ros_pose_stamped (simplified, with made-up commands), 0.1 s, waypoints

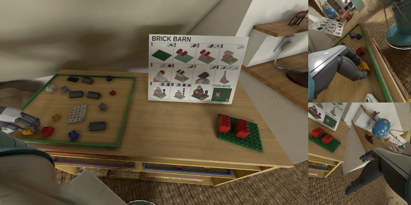R 455 -355 199, 0 0 -100, 100 0 0, 96, tips 15 -12 123, 21 106 124, 4 106 125. L 155 598 27, 0 0 -100, -67 74 0, 27, tips 15 -26 124, 21 -67 125, 4 -68 125. Base. Head 32 49. Camera 230 41 455, 56 35 -76, 53 -85 0
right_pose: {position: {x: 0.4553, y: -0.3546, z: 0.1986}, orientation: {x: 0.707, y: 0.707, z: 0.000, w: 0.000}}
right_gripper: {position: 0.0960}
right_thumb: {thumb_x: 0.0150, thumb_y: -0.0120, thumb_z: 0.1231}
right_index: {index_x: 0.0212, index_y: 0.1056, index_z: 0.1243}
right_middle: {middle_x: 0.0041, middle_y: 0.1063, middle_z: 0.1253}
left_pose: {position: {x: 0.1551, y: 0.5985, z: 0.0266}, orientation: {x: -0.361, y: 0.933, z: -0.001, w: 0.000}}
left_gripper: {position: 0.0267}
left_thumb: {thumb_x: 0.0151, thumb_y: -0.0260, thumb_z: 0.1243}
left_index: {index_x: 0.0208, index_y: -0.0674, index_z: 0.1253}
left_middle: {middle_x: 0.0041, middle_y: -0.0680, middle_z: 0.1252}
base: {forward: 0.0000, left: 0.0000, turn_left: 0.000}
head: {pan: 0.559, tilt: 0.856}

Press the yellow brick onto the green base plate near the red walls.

left_pose: {position: {x: 0.1550, y: 0.5984, z: 0.0266}, orientation: {x: -0.363, y: 0.932, z: -0.001, w: 0.000}}
left_gripper: {position: 0.0106}
left_thumb: {thumb_x: 0.0192, thumb_y: -0.0594, thumb_z: 0.1108}
left_index: {index_x: 0.0198, index_y: -0.0449, index_z: 0.1173}
left_middle: {middle_x: 0.0041, middle_y: -0.0564, middle_z: 0.1207}
base: {forward: -0.0001, left: 0.0003, turn_left: 0.000}
head: {pan: 0.554, tilt: 0.857}
